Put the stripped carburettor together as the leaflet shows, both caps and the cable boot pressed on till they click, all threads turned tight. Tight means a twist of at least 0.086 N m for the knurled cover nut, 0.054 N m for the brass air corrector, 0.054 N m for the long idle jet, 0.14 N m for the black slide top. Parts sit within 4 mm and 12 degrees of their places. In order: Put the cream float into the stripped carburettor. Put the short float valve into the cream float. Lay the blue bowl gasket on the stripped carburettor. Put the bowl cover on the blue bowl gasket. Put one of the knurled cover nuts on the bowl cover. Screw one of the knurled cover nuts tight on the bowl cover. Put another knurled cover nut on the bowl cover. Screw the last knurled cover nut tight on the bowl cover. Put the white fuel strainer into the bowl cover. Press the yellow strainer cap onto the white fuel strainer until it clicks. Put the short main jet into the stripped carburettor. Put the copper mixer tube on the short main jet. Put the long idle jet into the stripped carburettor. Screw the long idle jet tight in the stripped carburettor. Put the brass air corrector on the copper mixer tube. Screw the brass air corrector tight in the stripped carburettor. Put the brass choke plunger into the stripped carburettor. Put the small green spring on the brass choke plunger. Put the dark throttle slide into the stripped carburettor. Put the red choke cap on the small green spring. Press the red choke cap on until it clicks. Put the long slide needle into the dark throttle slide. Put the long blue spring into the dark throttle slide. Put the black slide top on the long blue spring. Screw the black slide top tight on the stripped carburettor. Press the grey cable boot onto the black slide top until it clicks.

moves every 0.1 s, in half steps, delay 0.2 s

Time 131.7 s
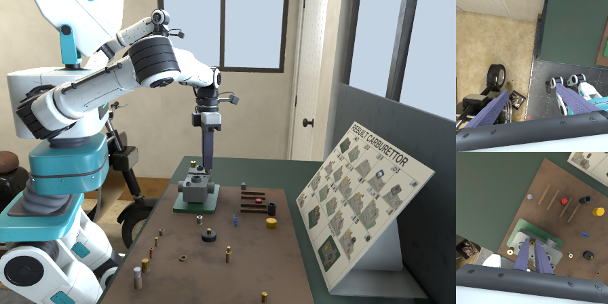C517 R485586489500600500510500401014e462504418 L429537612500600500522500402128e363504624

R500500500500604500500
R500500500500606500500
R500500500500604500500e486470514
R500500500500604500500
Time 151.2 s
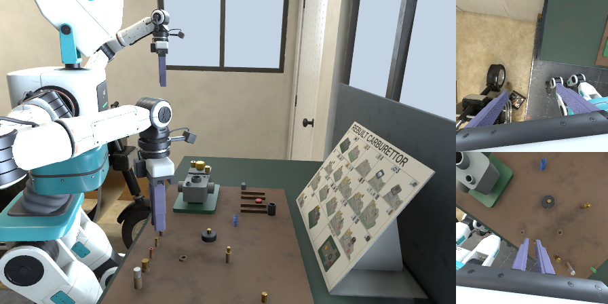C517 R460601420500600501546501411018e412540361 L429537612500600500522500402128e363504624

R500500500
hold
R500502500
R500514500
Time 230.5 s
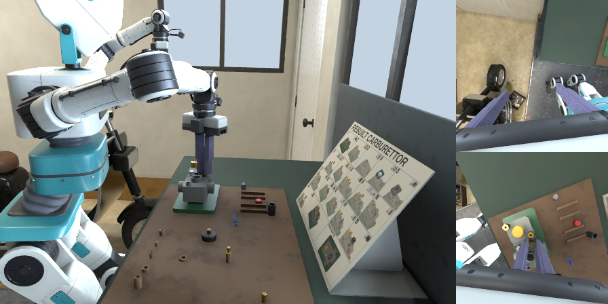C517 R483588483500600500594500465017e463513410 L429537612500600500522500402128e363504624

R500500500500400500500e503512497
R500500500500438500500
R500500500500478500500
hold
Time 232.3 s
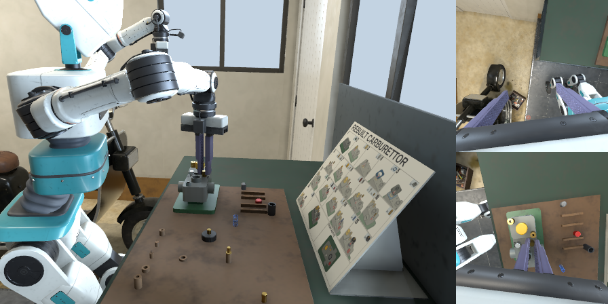C517 R483588483500600500586500449013e463512410 L429537612500600500522500402128e363504624

hold
hold
R500500500500500500500
hold
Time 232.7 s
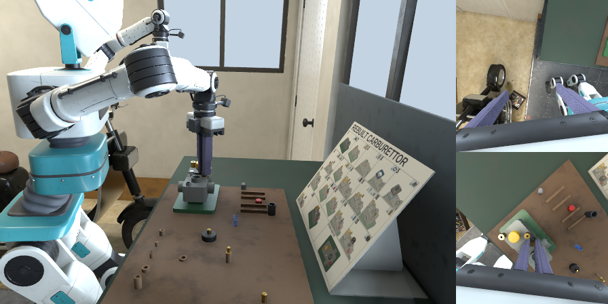C517 R483588483500600500561500421023e463510411 L429537612500600500522500402128e363504624

R500500500500492500500
R500500500500454500500
R500500500500412500500
R500500500500394500500
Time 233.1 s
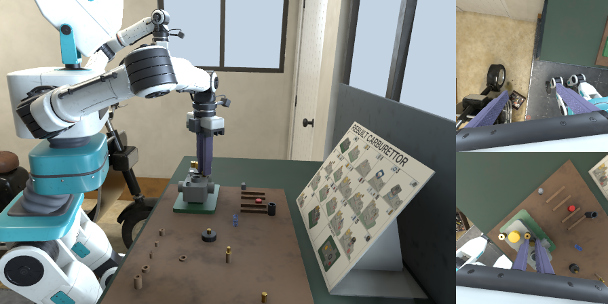C517 R483588483500600500567500426017e463511411 L429537612500600500522500402128e363504624

R500500500500392500500e503512497
R500500500499392498500
R500500500500400500500
R500500500500438500500
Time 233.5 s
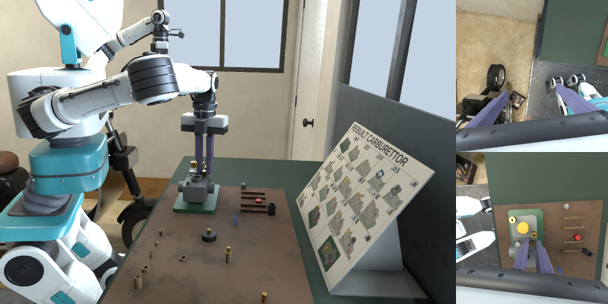C517 R483588482500600500600500496017e464514410 L429537612500600500522500402128e363504624

R500500500500480500500
hold
R500500500500500500483
hold
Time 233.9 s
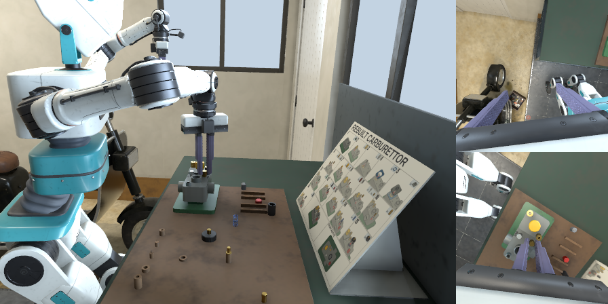C517 R483588482500600500594500534017e464516410 L429537612500600500522500402128e363504624

hold
hold
hold
hold
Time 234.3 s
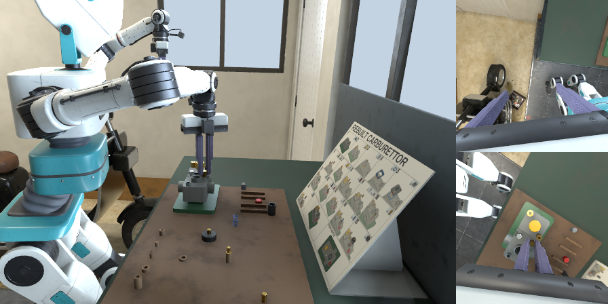C517 R483588482500600500594500534013e464516410 L429537612500600500522500402128e363504624

R500500500500508500500
R500500500500546500500e497488503
R500500500500588500500
R500500500500606500500
R500500500500608500500
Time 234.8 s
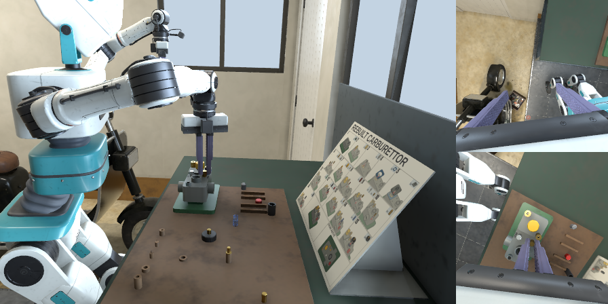C517 R483588482500600500600500509013e464514410 L429537612500600500522500402128e363504624

R500500500500608500500e495482504
R500500500501600502510
R500500500500562500504
R500500500500520500500
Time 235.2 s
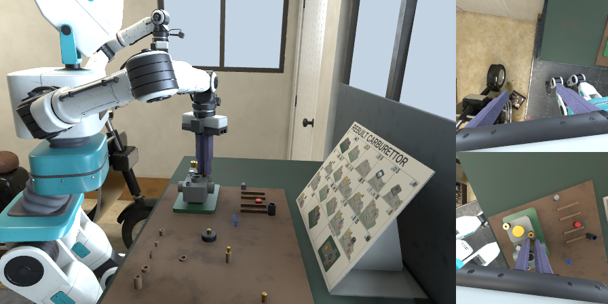C517 R483588482500600500574500433013e463511411 L429537612500600500522500402128e363504624

R500500500500502500500
hold
hold
hold
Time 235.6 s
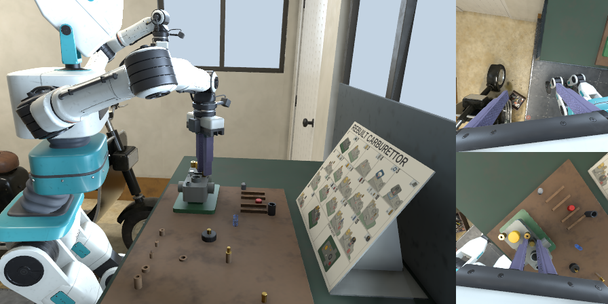C517 R483588483500600500561500421017e463511411 L429537612500600500522500402128e363504624

hold
R500500500500454500500
R500500500500408500500e503510497
R500500500500392500500
R500500500500392500500
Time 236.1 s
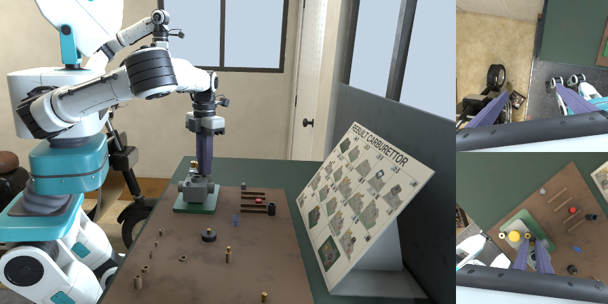C517 R483588483500600500579500438017e463512411 L429537612500600500522500402128e363504624

R500502500500392500500
R500500500500400500500e503508501
R500500500500438500500
hold
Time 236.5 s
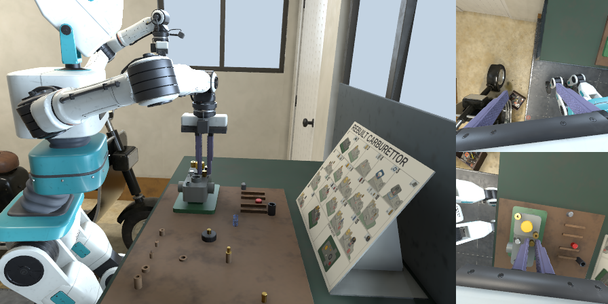C517 R483588483500600500599500516017e464515410 L429537612500600500522500402128e363504624

R500500500500498500500
R500500500500500500483
hold
hold
hold
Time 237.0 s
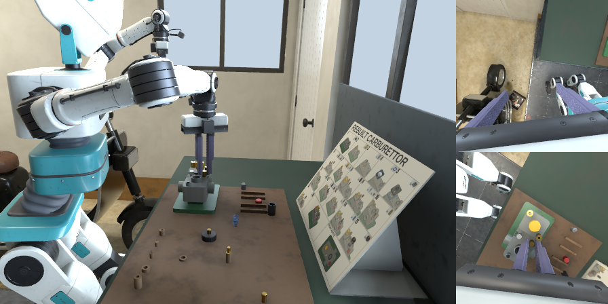C517 R483588483500600500594500534017e464515410 L429537612500600500522500402128e363504624

R500500500
hold
R500500500500508500500
R500500500500546500500
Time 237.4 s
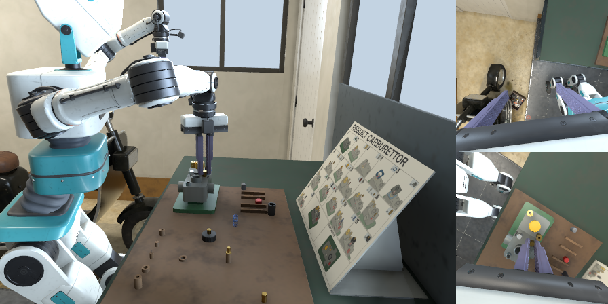C517 R483588483500600500594500533013e464515410 L429537612500600500522500402128e363504624

R500500500500588500500
R500500500500604500500
R500500500500608500500e495482504
R500500500500608500500
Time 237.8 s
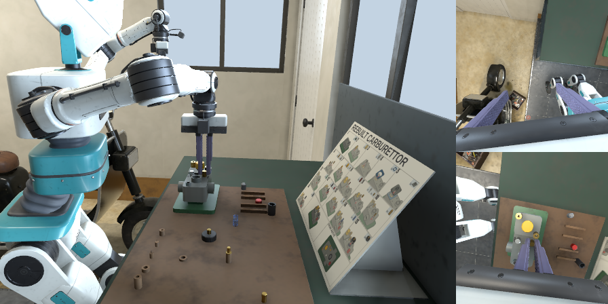C517 R483588483500600500598500478013e464514410 L429537612500600500522500402128e363504624

R500500500500600500510
R500500500500562500504
hold
R500500500500502500500
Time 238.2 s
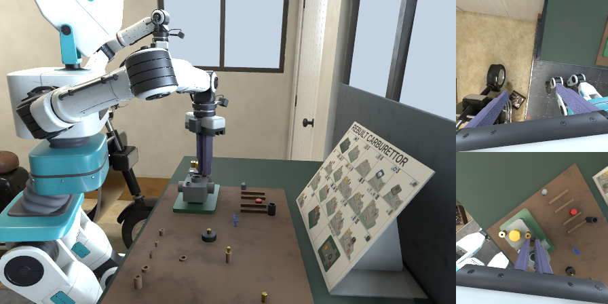C517 R483588483500600500562500422013e463511411 L429537612500600500522500402128e363504624

hold
hold
R500500500500492500500
R500500500500454500500
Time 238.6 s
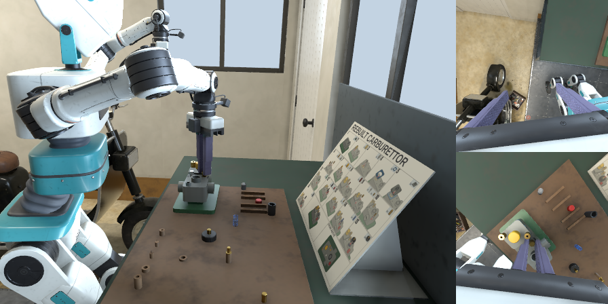C517 R483588483500600500561500421017e463511411 L429537612500600500522500402128e363504624

R500500500500414500500e502510495
R500500500500396500500
R500500500500392500500
R499500498500392500500e504512499
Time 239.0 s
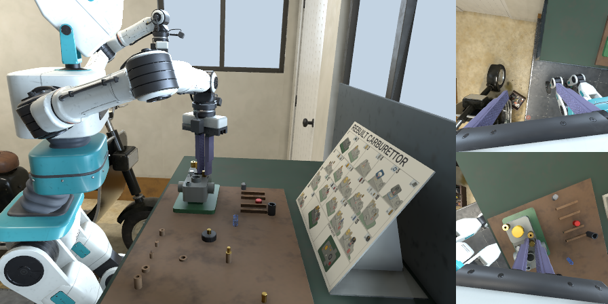C517 R483588483500600500594500465017e464513410 L429537612500600500522500402128e363504624

R500500500500398500500
R500500500500438500500
R500500500500480500500
hold
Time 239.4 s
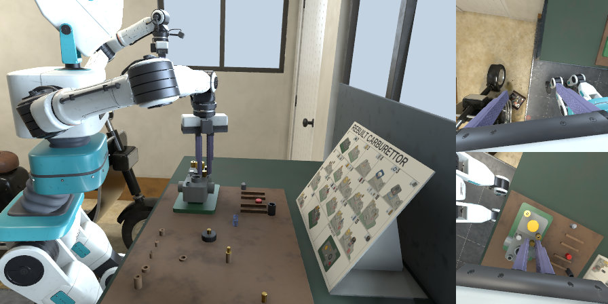C517 R483588483500600500595500532017e464516410 L429537612500600500522500402128e363504624

R500500500498500501483
hold
hold
hold
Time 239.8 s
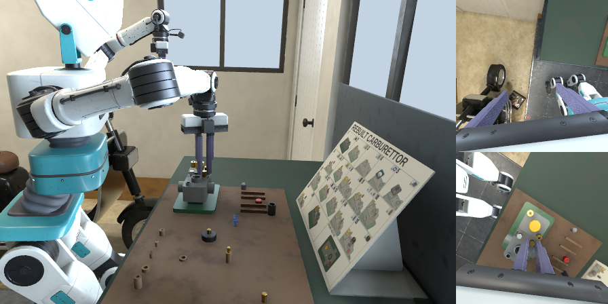C517 R483588482500600500594500534017e464516410 L429537612500600500522500402128e363504624

hold
hold
hold
hold
R500500500502508499500
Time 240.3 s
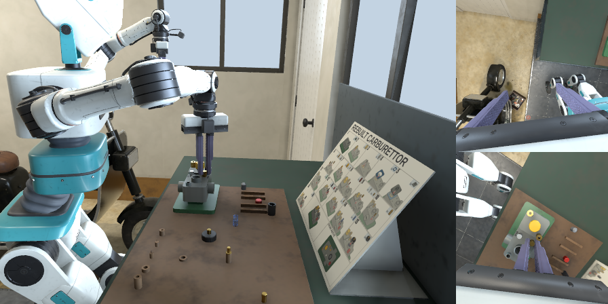C517 R483588482500600500594500534013e464516410 L429537612500600500522500402128e363504624

R500500500502546499500
R500500500500588500500e496488501
R500500500500606500500
R500500500500608500500e495482504
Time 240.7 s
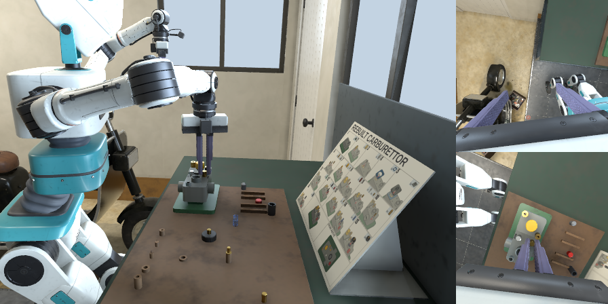C517 R483588482500600500600500499013e464514410 L429537612500600500522500402128e363504624

R500500500500608500500
R500500500500600500510
R500500500500562500504
hold
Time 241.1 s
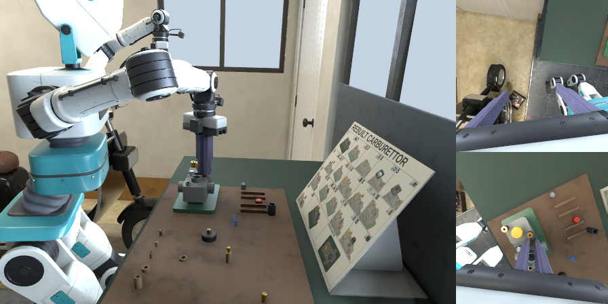C517 R483588482500600500568500427013e463511411 L429537612500600500522500402128e363504624

hold
hold
hold
R500500500500492500500
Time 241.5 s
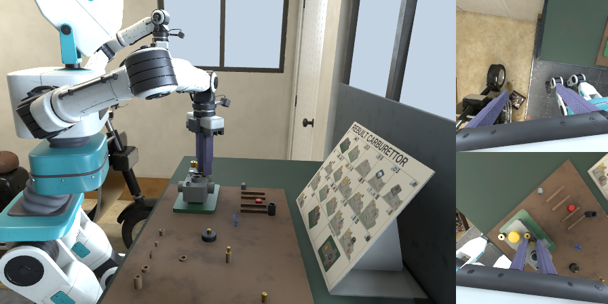C517 R483588482500600500561500421017e463511411 L429537612500600500522500402128e363504624

R500500500500454500500
R500500500500414500500e502508499
R500500500500396500500
R500500500500392500500
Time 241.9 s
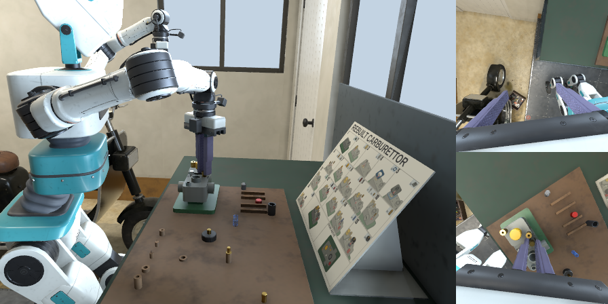C517 R483588482500600500585500447017e463512410 L429537612500600500522500402128e363504624

R500502500500392500500
R500500500500398500500e504512499
R500500500498438501500
R500500500500480500500
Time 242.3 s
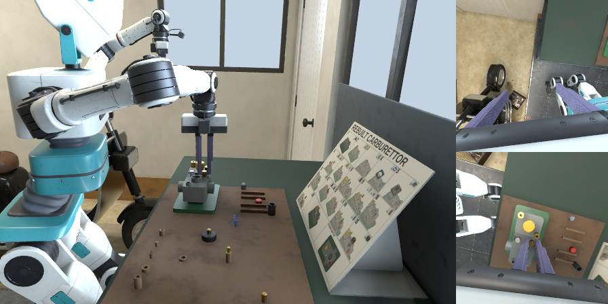C517 R483588482500600500597500525017e464516410 L429537612500600500522500402128e363504624

hold
R500500500500500500483
hold
hold
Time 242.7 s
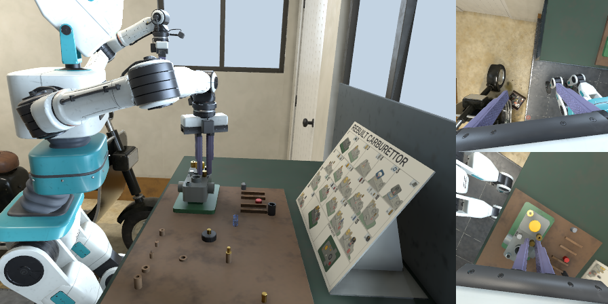C517 R483588482500600500594500534017e464516410 L429537612500600500522500402128e363504624

hold
R500500500500508500500
R500500500500546500500
R500500500500588500500e496486501
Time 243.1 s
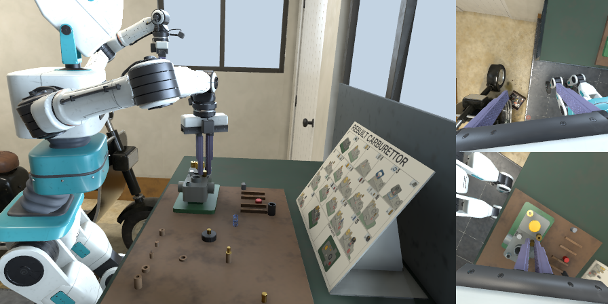C517 R483588483500600500595500531013e464516410 L429537612500600500522500402128e363504624

R500500500500606500500
R500500500500608500500
R500500500500608500500e494482502
R500500500500600500510
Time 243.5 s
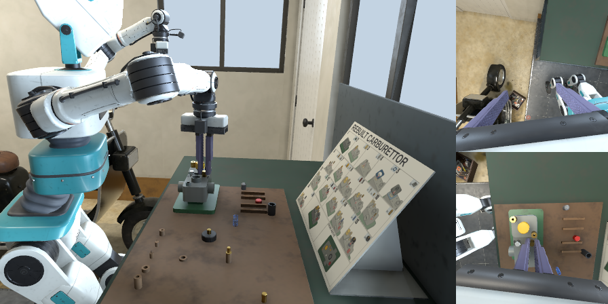C517 R483588483500600500591500458013e464513410 L429537612500600500522500402128e363504624

R500500500500562500505
hold
R500500500500502500500
hold
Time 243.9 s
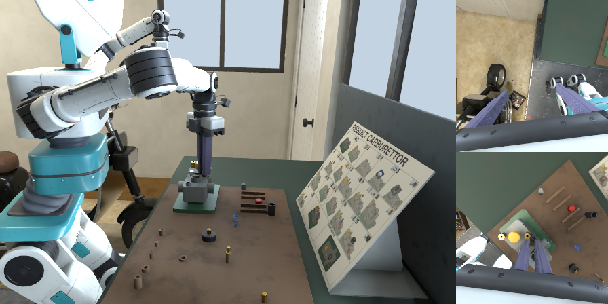C517 R483588483500600500561500421013e463511411 L429537612500600500522500402128e363504624

hold
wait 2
R500500500500454500500
R500500500500408500500
R500500500500394500500e503512497
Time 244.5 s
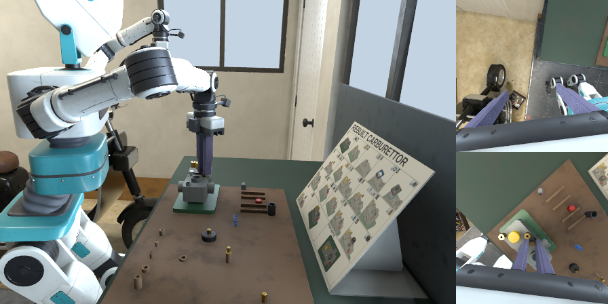C517 R483588483500600500572500431018e463512411 L429537612500600500522500402128e363504624

R500500500500392500500
R500500500500390500500
R500500500500398500500
R500500500500438500500
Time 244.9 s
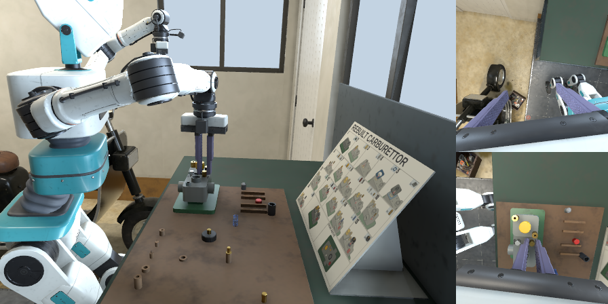C517 R483588483500600500600500507018e464515410 L429537612500600500522500402128e363504624

Re499494503
R500500500500498500500
R500500500500500500483
hold
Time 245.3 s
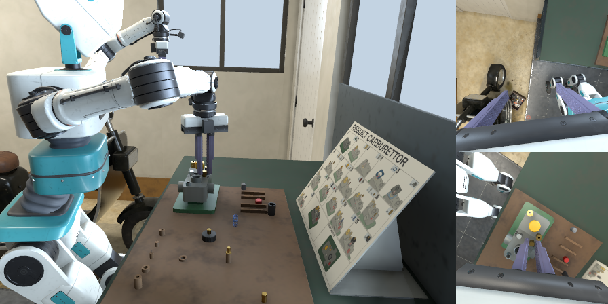C517 R483588483500600500594500534018e464515410 L429537612500600500522500402128e363504624

hold
R500500500
R500500500500508500500
R500500500500546500500
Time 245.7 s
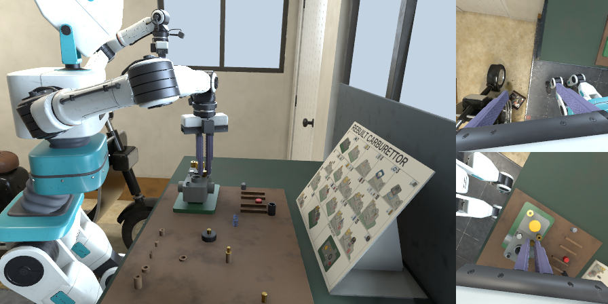C517 R483588482500600500594500534013e464515410 L429537612500600500522500402128e363504624

R500500500500588500500
R500500500500606500500
R500500500500608500500e495482504
R500500500500608500500
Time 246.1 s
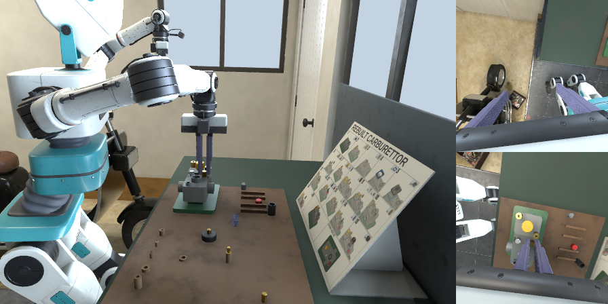C517 R483588482500600500598500478013e464514410 L429537612500600500522500402128e363504624

R500500500500600500510
R500500500500562500504
hold
R500500500500502500500
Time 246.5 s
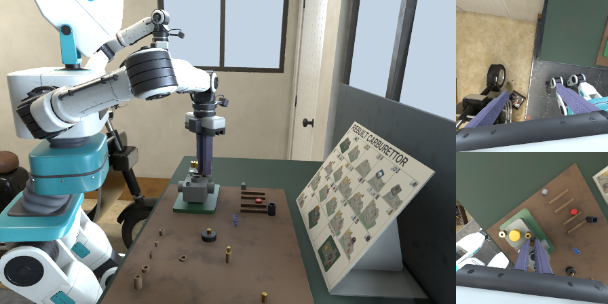C517 R483588482500600500562500422013e463511411 L429537612500600500522500402128e363504624

hold
hold
R500500500500492500500
R500500500500454500500
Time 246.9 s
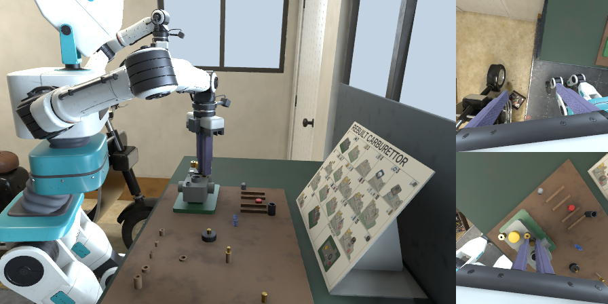C517 R483588483500600500561500421017e463511411 L429537612500600500522500402128e363504624

R500500500500412500500e503510497
R500500500500396500500
R500500500500392500500
R500500500500392500500e504512499
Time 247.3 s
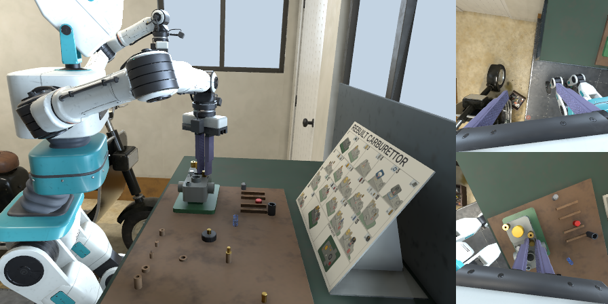C517 R483588483500600500594500465017e464513410 L429537612500600500522500402128e363504624

R500500500500400500500
R500500500500438500500
R500500500500478500500
hold
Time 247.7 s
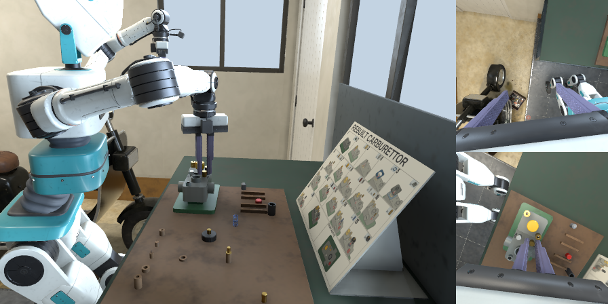C517 R483588483500600500595500532017e464516410 L429537612500600500522500402128e363504624

R500500500500502500483
hold
hold
hold
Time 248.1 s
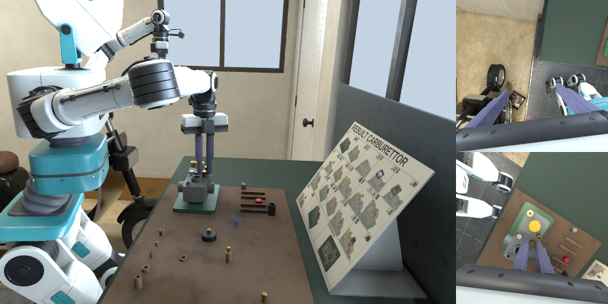C517 R483588483500600500594500533017e464516410 L429537612500600500522500402128e363504624

hold
hold
R500500500500506500500
R500500500500546500500
R500500500500588500500
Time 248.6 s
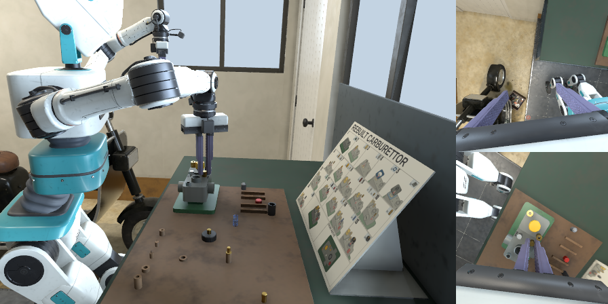C517 R483588483500600500595500533013e464516410 L429537612500600500522500402128e363504624

R500500500500604500500e495482504
R500500500500608500500
R500500500500608500500
R500500500500600500510
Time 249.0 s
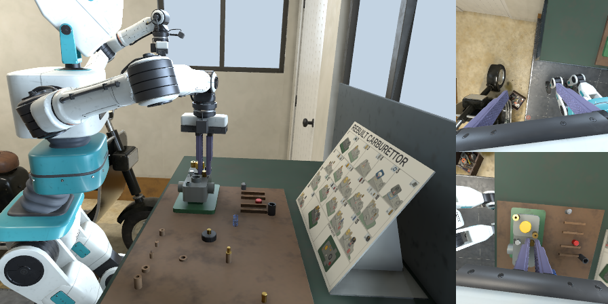C517 R483588483500600500595500468013e463513410 L429537612500600500522500402128e363504624

R500500500500562500504e495484504
hold
R500500500500502500500
hold
